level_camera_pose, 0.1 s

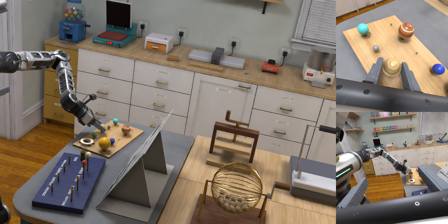R -520 568 1358, 29 7 95, 95 -13 -28, 110. L -192 900 1841, 72 65 26, 35 0 -94, 39. Camera 1826, 5 39 92, 99 -13 0
R370642589529507595595487472110 L452725710572565526535500406039

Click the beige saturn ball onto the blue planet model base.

L451720709572565525534500406030
